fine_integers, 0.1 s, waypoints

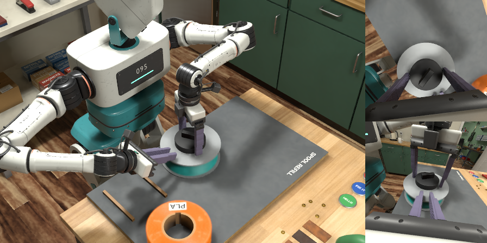R 384 -109 98, 5 88 -47, 100 -6 1, 20. L 388 -17 100, 1 0 -100, 93 -36 1, 113. Base. Camera 1166 -808 1203, -53 51 -68, 71 70 -2
38397,-10931,9771,-16118,-15335,-9737,1990,38812,-1749,9994,25863,17734,82,11292,0,0,0

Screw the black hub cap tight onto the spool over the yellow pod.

38228,-10987,8568,-16299,-15544,-9423,1992,38871,-1764,9941,18445,25374,39,11291,32,-3,-6
